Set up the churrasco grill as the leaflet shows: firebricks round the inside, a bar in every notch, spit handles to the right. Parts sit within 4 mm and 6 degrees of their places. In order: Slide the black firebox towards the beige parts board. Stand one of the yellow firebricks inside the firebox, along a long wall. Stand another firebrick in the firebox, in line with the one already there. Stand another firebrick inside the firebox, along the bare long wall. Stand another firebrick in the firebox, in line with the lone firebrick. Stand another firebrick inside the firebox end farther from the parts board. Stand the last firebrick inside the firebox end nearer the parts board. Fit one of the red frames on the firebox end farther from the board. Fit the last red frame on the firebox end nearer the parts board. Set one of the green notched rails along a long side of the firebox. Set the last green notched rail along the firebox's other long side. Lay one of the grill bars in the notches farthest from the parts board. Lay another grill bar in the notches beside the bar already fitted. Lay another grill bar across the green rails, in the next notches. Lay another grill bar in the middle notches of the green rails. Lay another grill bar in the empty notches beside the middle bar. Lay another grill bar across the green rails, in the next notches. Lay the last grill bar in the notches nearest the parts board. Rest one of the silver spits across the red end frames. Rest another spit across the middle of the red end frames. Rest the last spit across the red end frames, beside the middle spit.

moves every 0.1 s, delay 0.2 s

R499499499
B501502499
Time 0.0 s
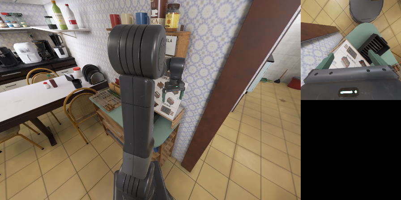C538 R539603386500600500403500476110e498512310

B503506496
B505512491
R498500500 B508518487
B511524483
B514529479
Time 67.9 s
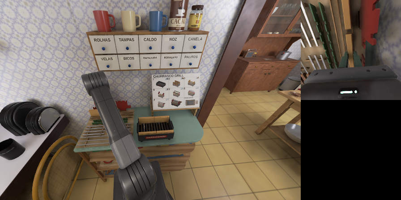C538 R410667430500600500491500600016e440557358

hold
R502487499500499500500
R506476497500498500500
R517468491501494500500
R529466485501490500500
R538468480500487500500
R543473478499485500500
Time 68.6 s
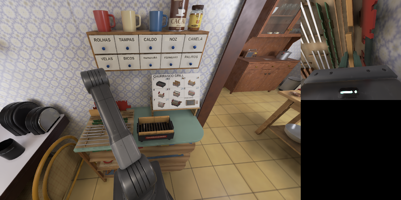C538 R415657427500600500484500599015e446546353

R545477478499484500500
R546479478500484500500
R547481478500484500500
R547483478500484500500
R548485479500483500500
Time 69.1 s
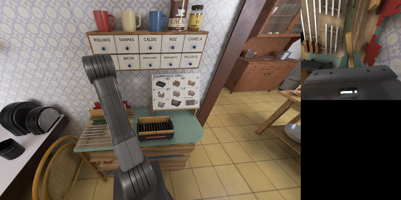C538 R439644416500600500457500590015e461530341

R549485479500483499500
R549486479500483499500
R549488480499483500500
R550490480499483500500
R550490481500483499500
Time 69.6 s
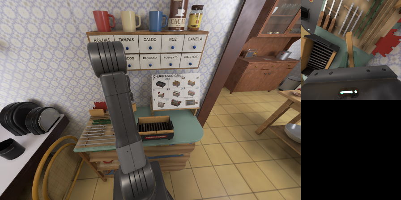C538 R465636405500600500430499571015e475521331

R550491481500483499500
R551492482500483500500
R551494483500483500500
R551495484500482499500
R552497484500482499500
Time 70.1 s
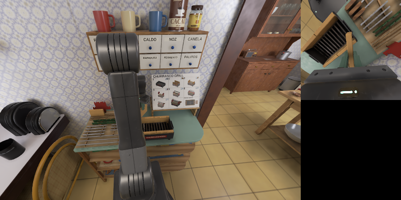C538 R493632395499600500411499545015e487516322

R552498485500483499500
R552500486500484499500
R552502487500484499500
R552505489500484500500
R549508491500485500500
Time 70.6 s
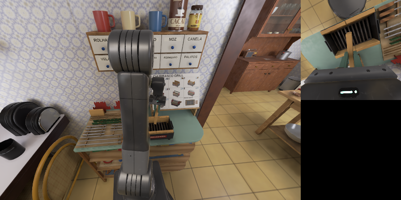C538 R521632387500600500401500513015e496515320

R538510493500489499500
R524509495500493499500
R511505498500496499500
hold
hold
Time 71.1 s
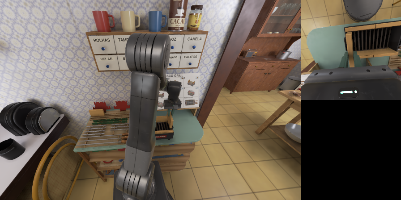C538 R541637383500600500400500491015e504517324

hold
hold
R500499499
R499499499
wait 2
R499499499
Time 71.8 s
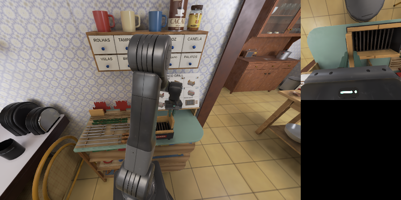C538 R541637383500600500400500491015e504518324

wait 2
R499503499
R498509499
R498513499
R499514499
R500518499
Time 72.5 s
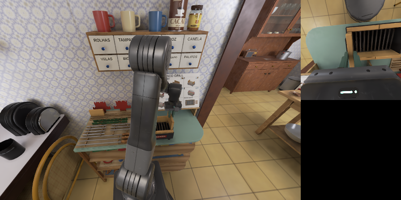C538 R541641383500600500400500491015e505519327

R501521499
R501522500
R500521499
R500519499
R499517499
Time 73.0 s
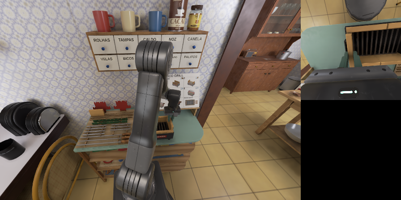C538 R542653383500600500400500491015e508523335

R499513499
R499508499
R499503498
hold
hold
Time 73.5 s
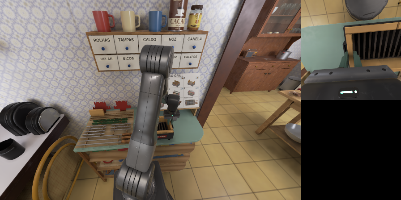C538 R542660383500600500400500491015e509526340

R499498499
hold
hold
hold
R500499499500500500515
R500499499500500500511
hold
R499499499
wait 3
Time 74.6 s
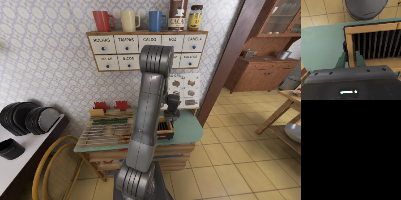C538 R542660383500600500400500491026e509526340

R499491499
R497481500500499500506
R487474502500496500500
R475472505500492500500
R462477507500488500500
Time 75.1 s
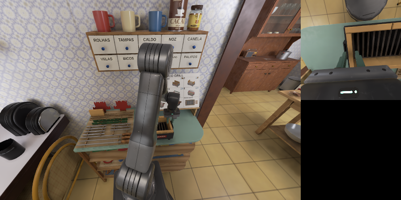C538 R539653384500600500401500489026e506523335

R454483509500485500500
R450488511500484500500
R449492512500485500500
R449495511500485501500
R449496511500485501500
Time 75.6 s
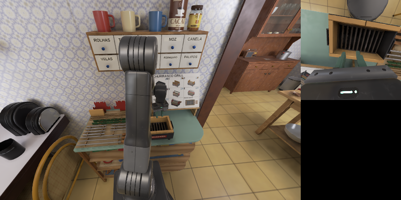C538 R515644390501600500407501463032e494519329

R448497512500485501500
R448498512500485501500
R449499511500485500500
R449499512500486500500
R449500512500486501500
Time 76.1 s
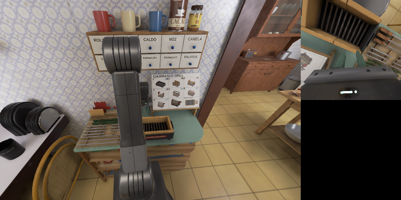C538 R487643396501600500422501438032e482519330

R449500512500486501500
R449501512500486501500
R450501513501486501500
R450502512500487501500
R450502512500487501500
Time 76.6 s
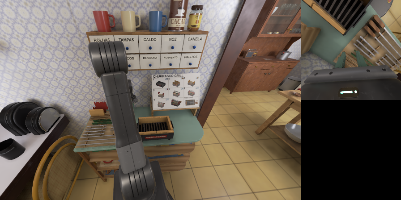C538 R458643403501600500441500419032e470524335

R450502513500487501500
R450502513500487500500
R450502512501487500500
R450503513501487501500
R451504513500487501500
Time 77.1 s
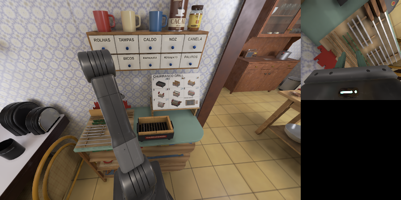C538 R430645411501600500463500407032e455532340

R451505514500487501500
R451505514500488501500
R451505514500488501500
R451507514501488500500
R452508514501488500500
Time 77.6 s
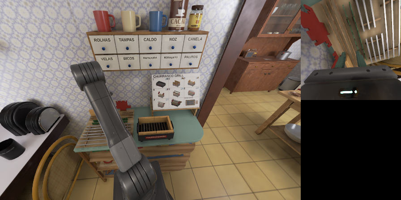C538 R402648419500600499487499401032e440545347

R453511514500489501500
R456513514500490501500
R467515511500492501500
R481515507501495501500
R492509503
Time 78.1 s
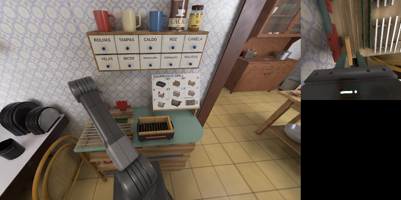C538 R378655426501600499507499400032e426565353

R498502500
R501499499500500500500
hold
hold
hold
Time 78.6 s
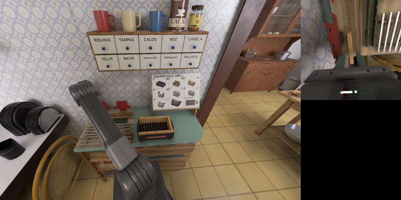C538 R376658427500600500509500400032e424568354

hold
hold
R502498500
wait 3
R502510499
R502520499500500501500
R501521499
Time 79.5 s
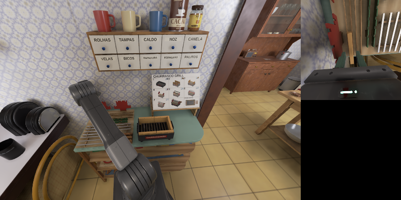C538 R376658427500600500509500400032e424569354

R501515499
R501508499
hold
hold
R501498499500500500468
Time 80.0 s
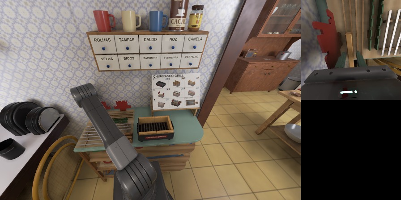C538 R376667427500600500509500400032e423572355

hold
hold
hold
hold
hold
hold
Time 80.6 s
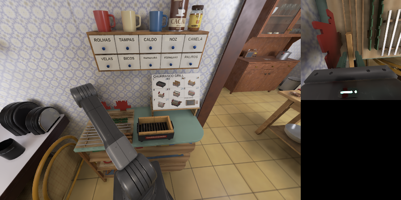C538 R376666427500600500509500400015e423572355

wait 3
R503488499
R506477498500502500500
R516468492500508500500
R527466486500514500500
R535468483500516500500
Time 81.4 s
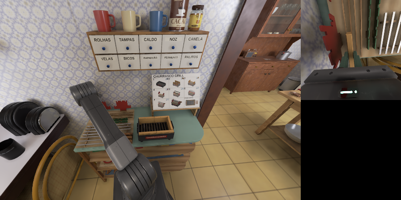C538 R379659425500600500504500400015e426565353

R539473482500517500500
R541478482500518500500
R541480481500518500500
R542481480500518500500
R543482480500518500500
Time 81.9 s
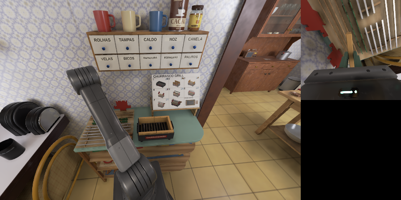C538 R400645416499600500471500404015e440543344

R544484479499518499500
R544485479499518499500
R544486479500518500500
R546487479500518500500
R546488479500518500500
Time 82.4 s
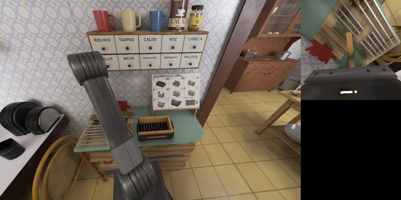C538 R423638405500600500439500420015e455528334

R546489479500518500500
R546490479500518500500
R546492478499518499500
R546494478499518499500
R546495479500517500500
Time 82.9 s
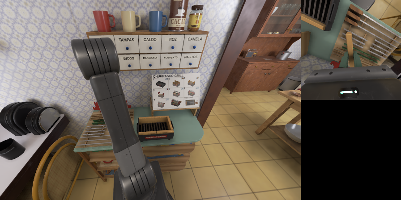C538 R449633394500600500416500446015e470518323

R546496479500517500500
R545499478500518500500
R544503479500518499500
R542507481500516499500
R531510486500512500500
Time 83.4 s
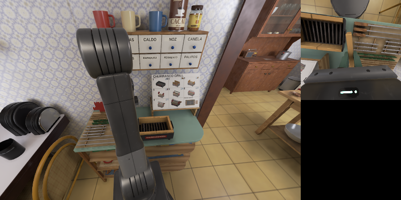C538 R474633383500600500402500478015e481513313

R519511491500508500500
R509507496
hold
hold
hold
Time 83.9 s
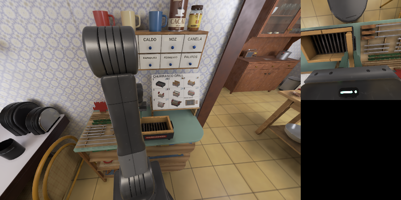C538 R483637378500600500400500491015e484513313

hold
hold
R499499499
hold
R499499499
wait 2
R500504499499501500500
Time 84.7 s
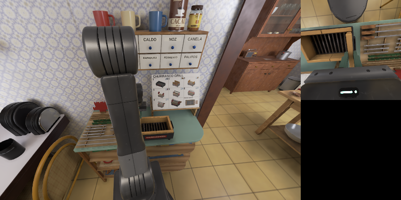C538 R483637378500600500400500491015e483513313

R500510499
R500513500
R500514500
R500518499
R499522499
R499522499
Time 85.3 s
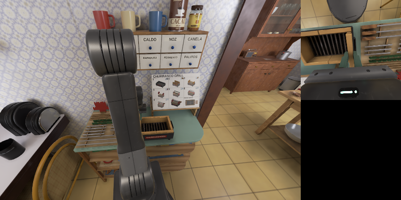C538 R483644379500600499400500492015e481515320

R499521499
R500519499
R500518499
R501513499
R500508499
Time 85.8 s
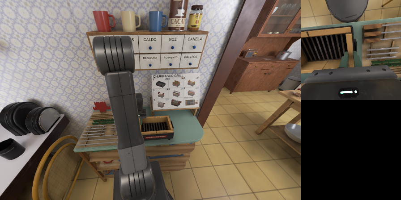C538 R482657378500600500400500491015e479520331

hold
R500500499
hold
hold
R500499499
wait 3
R500500499500500500514
R500500499500500500511
hold
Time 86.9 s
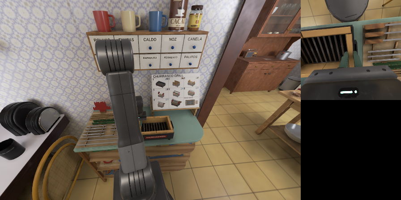C538 R482660378500600499400500492015e478521333

hold
hold
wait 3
R500495500
R500486500500499500500
R499479501501497500492
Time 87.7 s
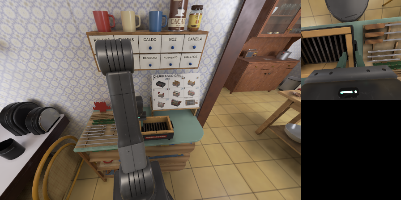C538 R482660378500600499400500492026e478521332

R495476506501492500500
R490478512500487500500
R487482516499484500500
R485486519500483500500
R483489521500482500500
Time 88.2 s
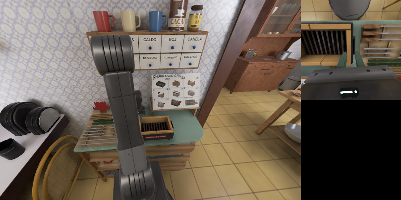C538 R479649383500600500403500477018e479518325

R483491521500481500500
R483493522500482500500
R482494523500482500500
R481495524500482500500
R480496524501482501500
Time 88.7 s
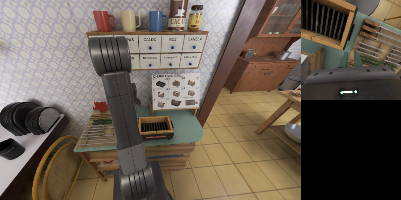C538 R469643396501600499419500442018e475520330

R480497525501482501500
R480498525500482500500
R480499526500482500500
R480499527500482500500
R480499527501482500500
